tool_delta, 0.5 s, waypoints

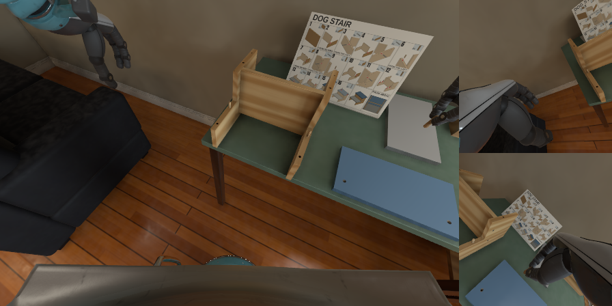R 407 260 261, -1 100 2, 35 -2 94, 0, tips 15 38 124, 16 55 126, 6 45 62. L -238 232 365, 0 100 -1, -1 -1 -100, 59, tips 16 -9 124, 21 -83 125, 4 -83 125. Base. Camera 1370, 0 83 56, 100 0 0

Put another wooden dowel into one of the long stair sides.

R665473502500504439500t502513496i502487495m500499501 L500500501500500500499t500500500i500500500m500500500
